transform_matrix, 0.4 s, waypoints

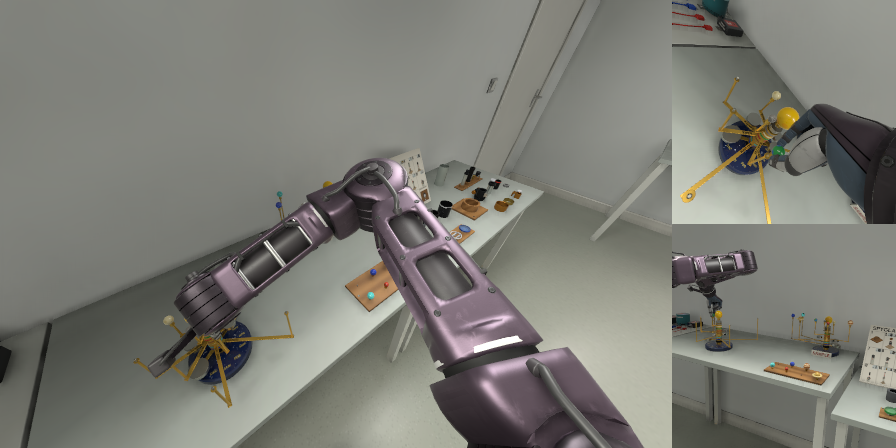R 421 106 203, 0 -1 -100, 88 48 0, 6, tips 13 25 105, 13 51 106, 5 37 57, -8 34 51, -18 34 46. Base. Camera 131 -34 638, 72 -29 -63, -38 -93 0
matrix: -0.479 0.878 -0.002 0.421 0.878 0.479 -0.007 0.106 -0.005 -0.005 -1.000 0.203; gripper: 0.006; thumb: 0.013 0.025 0.105; index: 0.013 0.051 0.106; middle: 0.005 0.037 0.057; ring: -0.008 0.034 0.051; little: -0.018 0.034 0.046
base: 0.000 0.000 0.000

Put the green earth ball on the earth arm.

matrix: -0.479 0.878 -0.002 0.420 0.878 0.479 -0.007 0.107 -0.005 -0.005 -1.000 0.194; gripper: 0.000; thumb: 0.013 0.033 0.103; index: 0.014 0.043 0.104; ring: -0.008 0.034 0.052
